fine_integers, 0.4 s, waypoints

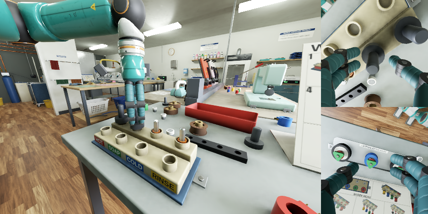R 361 -292 242, 1 0 -100, -52 86 0, 49, tips 0 -34 146, 12 33 147, -12 33 147. L 313 317 83, 0 -1 -100, 49 87 -1, 45, tips 0 31 145, 12 -30 146, -12 -30 146. Base. Camera 172 68 186, 66 70 -28, 73 -68 0
36068,-29168,24188,-8414,30169,-19,4944,0,-3383,14581,1151,3271,14683,-1152,3271,14683,31335,31712,8299,-7928,-30393,128,4460,0,3146,14527,1151,-3024,14641,-1151,-3024,14606,0,0,0

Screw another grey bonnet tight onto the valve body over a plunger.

36071,-29157,24183,-8415,30172,-19,5000,0,-3491,14570,1151,3308,14688,-1152,3309,14688,31357,31699,6459,-7986,-30384,158,3587,0,2719,14478,1152,-2672,14591,-1152,-2722,14606,-9,8,3
